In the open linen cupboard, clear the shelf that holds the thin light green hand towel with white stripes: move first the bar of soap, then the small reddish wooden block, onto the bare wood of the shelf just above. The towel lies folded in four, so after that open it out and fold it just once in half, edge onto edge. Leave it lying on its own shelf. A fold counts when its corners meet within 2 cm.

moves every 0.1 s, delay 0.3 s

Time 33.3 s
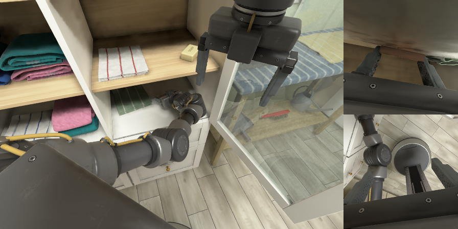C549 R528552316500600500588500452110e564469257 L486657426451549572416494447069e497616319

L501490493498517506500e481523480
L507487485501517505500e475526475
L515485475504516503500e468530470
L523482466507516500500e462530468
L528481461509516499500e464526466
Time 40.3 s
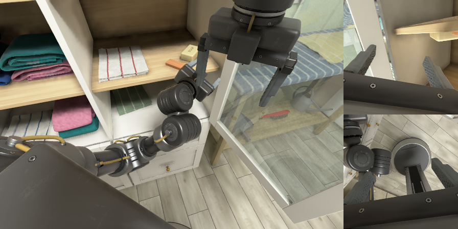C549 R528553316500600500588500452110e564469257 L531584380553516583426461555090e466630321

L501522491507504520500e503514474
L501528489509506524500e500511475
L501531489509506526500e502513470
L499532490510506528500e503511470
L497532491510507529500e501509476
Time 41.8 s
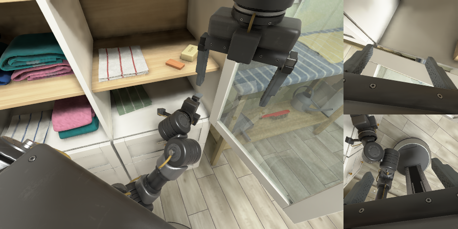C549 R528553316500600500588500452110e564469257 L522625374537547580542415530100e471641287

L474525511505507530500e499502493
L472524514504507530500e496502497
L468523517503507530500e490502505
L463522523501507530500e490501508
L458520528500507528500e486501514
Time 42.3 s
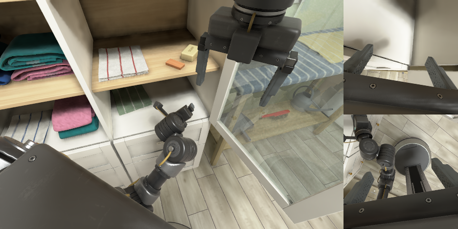C549 R528552316500600500588500452110e564469257 L509639380520556581585449515100e470642285

L455516532499505522500e475501523
L453512535498504516500
L453507537497502509500
L454504537497500503500
L456502536497499501500
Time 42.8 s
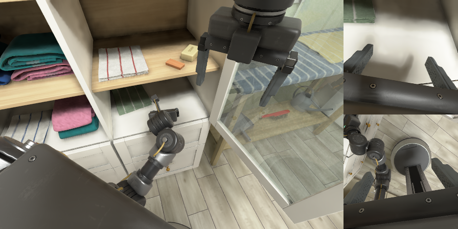C549 R528552316500600500588500452110e564469257 L487649394501560580600494503100e458643294

L457501536497499500500
L457501537497500499500
L461503534498500499500
L469507527498500500500
L478510520
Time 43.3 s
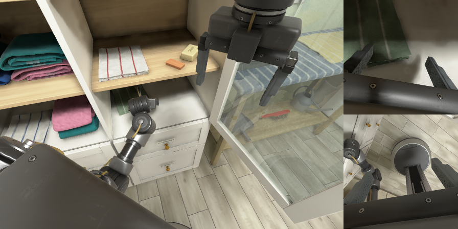C549 R528552316500600500588500452110e564469257 L463651414497565576600501503100e449640304

L486512512
L492511507
L497507503
hold
hold
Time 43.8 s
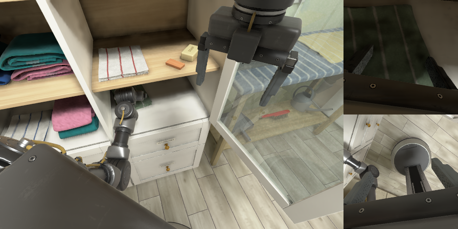C549 R528552316500600500588500452110e564469257 L450656425497567574600500503100e451638309

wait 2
L500501500
L501502500500499500500
L503503499
L506503498500498500500
L513502495499496500500
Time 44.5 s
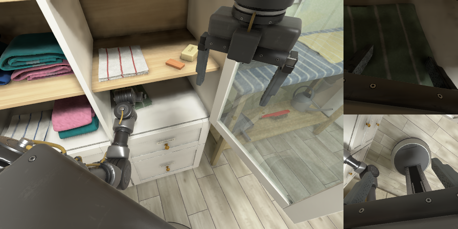C549 R528552316500600500588500452110e564469257 L449657426497566575600500503100e451638309

L519502493499493500500
L523503492499492500500
L524502492499492500500
L524502492499492500500
L523502492499492500500
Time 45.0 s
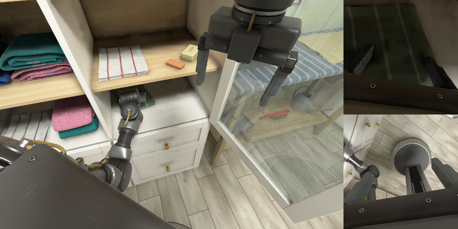C549 R528552316500600500588500452110e564469257 L455657424492566574599500511100e452638310

L524502492499492500500
L524502492499492500500
L525502491500491500500
L524502491500491500500
L525502491499491500500
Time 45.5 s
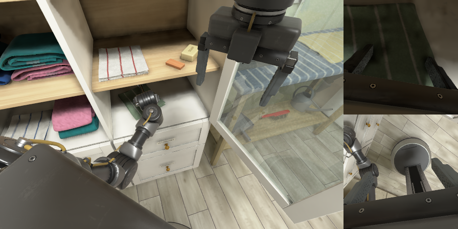C549 R528552316500600500588500452110e564469257 L467657420481567572597500525100e459635314

L525502491499491499500
L524502491499491499500
L524502491499492500500
L524502491499492500500
L522501492499492499500
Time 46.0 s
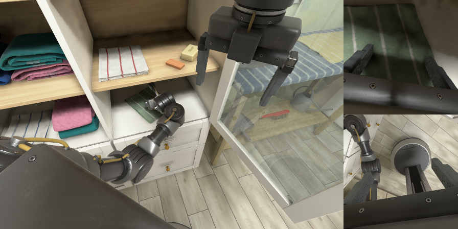C549 R528552316500600500588500452110e564469257 L480657415470566569591499540100e473630317

L516502494499494499500
L510502496
L505502498500498500500
hold
hold
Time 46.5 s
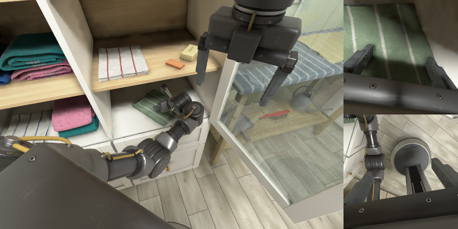C549 R528552316500600500588500452110e564469257 L490657412462567564586500551100e485624318

hold
L500497500499502499500
L500492501499505499500
L498489502499509500500e492507495
L497490502499513500500
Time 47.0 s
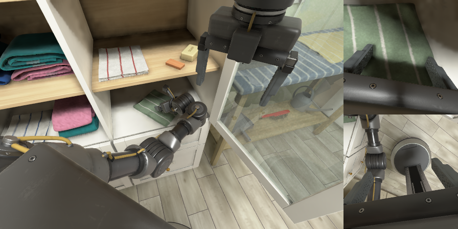C549 R528552316500600500588500452110e564469257 L491657411461567564585500552100e485624318

L497492503500516500500
L497496502500517500500
L498498502500517500500
L498498502500518500500
L497499502501518499500
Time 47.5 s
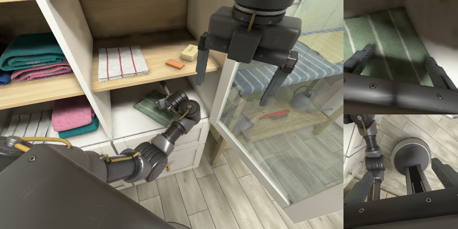C549 R528552316500600500588500452110e564469257 L490653412476568570595500532100e477630314

L498500501501518499500
L498500501500518500500
L498499501500518500500
L497499501500518499500
L498499500500518499500
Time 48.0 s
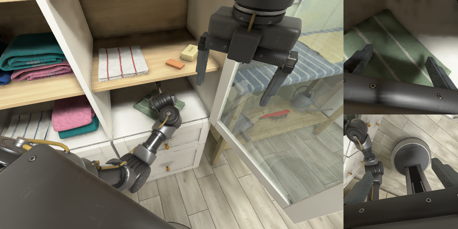C549 R528552316500600500588500452110e564469257 L489652413500568574600500500100e464637307

L498500500501518500500
L498500500501518500500
L498501500500518500500
L498503500500518500500
L498506499500517499500
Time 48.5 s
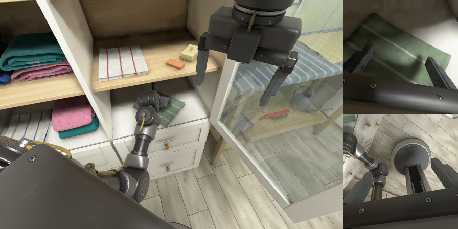C549 R528552316500600500588500452110e564469257 L487652414524568570595500468100e472638301

L499508498500514499500
L500510499500509500500
L499512500500504500500
L498508500
hold
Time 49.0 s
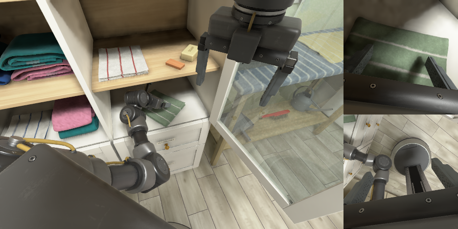C549 R528552316500600500588500452110e564469257 L486655413543567560582499442100e484629309

hold
hold
hold
L500502499
hold
L501502499499498500500
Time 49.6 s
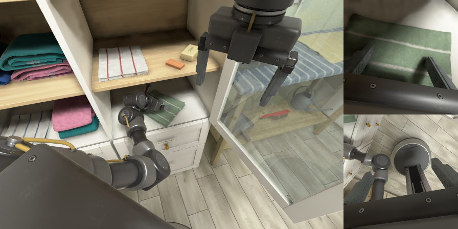C549 R528552316500600500588500452110e564469257 L486657413545567559580499441100e483629310

L502502498499495500500
L504502497500493500500
L506502496500490500500
L507502494499486500500
L508502493499484500500
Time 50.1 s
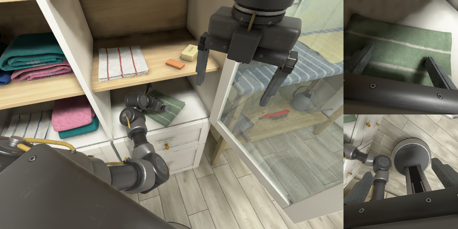C549 R528552316500600500588500452110e564469257 L487657413541567562584500445100e482632306

L510502493500484500500
L510503492500484500500
L510503492500483500500
L509502492499483500500
L510502491499483501500e505497505
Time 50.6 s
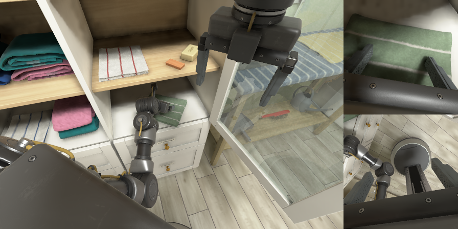C549 R528552316500600500588500452110e564469257 L491657410523567571595500469100e473639296

L509503491499483501500
L510502491499483500500
L509502491499483500500
L509502491500484501500e519490508
L508502492500485501500e513491510
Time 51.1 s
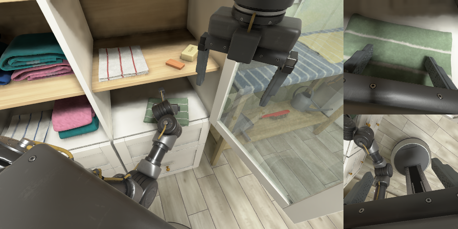C549 R528552316500600500588500452110e564469257 L495657406500567574600500499100e476637297

L506502493499487500500
L505502495499491500500e511493507
L504502497499495500500
L502502498499497500500
hold
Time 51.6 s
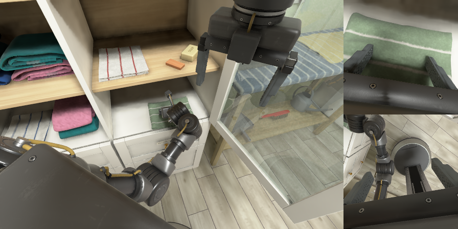C549 R528553316500600500588500452110e564469257 L499658402483567573597500523100e484633301

hold
hold
L502496499501501501500
L505490499503502501490e497501500
L514487499507504501490e492504498
L524489499511507502460e490507493
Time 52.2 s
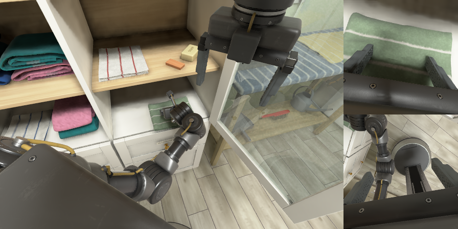C549 R528552316500600500588500452110e564469257 L499657401481567572597500526100e485632301

L531494499514508502460e488508491
L533498499516508502460e490507491
L533501499516508502460e493506491
L531501499514508502472e494504497
L524500498511506501500e493502502
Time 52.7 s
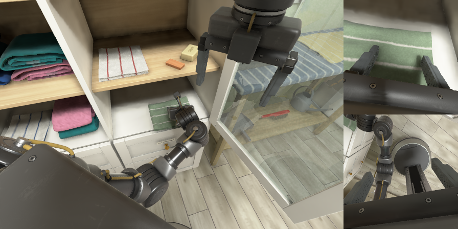C549 R528552316500600500588500452110e564469257 L510653401487552584599500516066e480636298

L515500499507504500500e494501504
L506500500503502500500e497500503
L502500500e499500502
hold
hold
